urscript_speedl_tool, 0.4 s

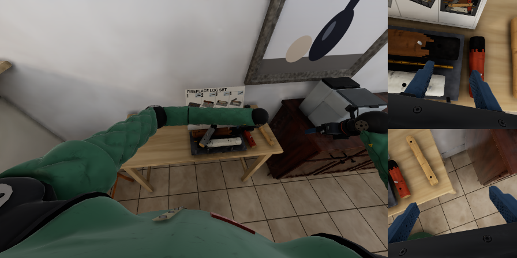R 625 541 395, 4 88 47, 100 -1 -7, 110. L 311 668 530, 0 91 42, 100 0 -1, 57. Base. Head 9 52. Camera 1604, 0 79 61, 100 1 0

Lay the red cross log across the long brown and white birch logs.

speedl(in_tool([-0.005, 0.009, -0.003, 0.00, 0.00, 0.01]), a=5) # right
rq_move(0) # right
speedl(in_tool([-0.032, 0.172, 0.104, 0.19, 0.08, -0.40]), a=5) # left
rq_move(124) # left
set_base([0.000, 0.000, 0.000])
set_head([0.00, 0.00])
